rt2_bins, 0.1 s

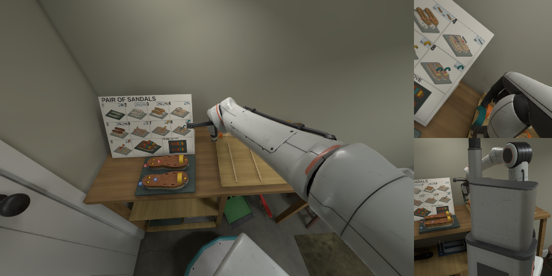R 376 523 909, 10 10 -99, 69 71 14, 28, tips 22 33 176, 21 100 178, 9 64 89, -14 60 80, -31 59 73. Base. Head 43 46. Camera -1 213 1386, 51 47 -72, 68 -73 0

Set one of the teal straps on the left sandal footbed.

0 110 131 128 128 128 128 232 128 128 128 128 128 128 128 128 128 128 128 128 128 128 128 128 128 128 128 128
